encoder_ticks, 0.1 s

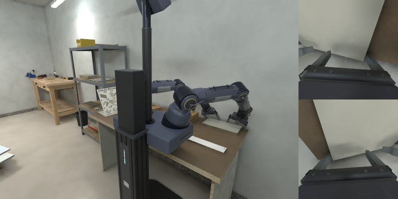R joints 31 76 18 47 -7 34 -35, 704 -338 33, 46 31 -83, -15 95 27, 110. L joints -30 101 -33 30 33 29 6, 705 -148 32, 45 -32 -83, 15 95 -28, 110. Torso joints 584. Base. Camera -659 -594 597, 71 65 -27, 67 -74 -1
2405,2910,2255,2580,1971,2438,1646,110,1712,3193,1669,2390,2425,2372,2121,110,584,0,0,2048

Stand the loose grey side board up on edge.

2398,2910,2255,2590,1972,2434,1651,110,1711,3207,1664,2361,2423,2383,2138,110,583,0,0,2048
